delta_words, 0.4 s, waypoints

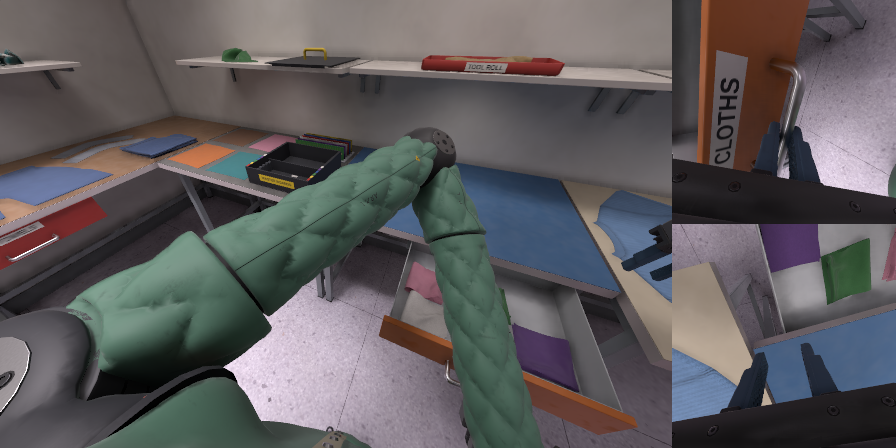R 638 379 291, -4 98 19, -90 -12 42, 39. L 302 600 132, 33 68 65, -29 73 -62, 12. Base. Camera 1261, -1 65 76, 100 1 0

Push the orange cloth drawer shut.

R left 1 tipaway 1 L right 8 down 1 away 16 tipnear 1 close 12 B500500500
